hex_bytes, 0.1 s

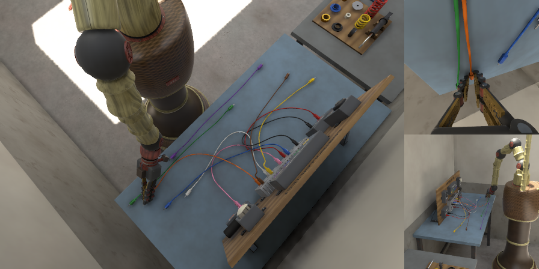R -272 1021 18, -20 66 -72, 78 -34 -53, 12. Base. Camera 1046, -4 96 27, 100 4 0

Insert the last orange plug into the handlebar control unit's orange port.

7D481F7C57EB8087DCFFF800800800
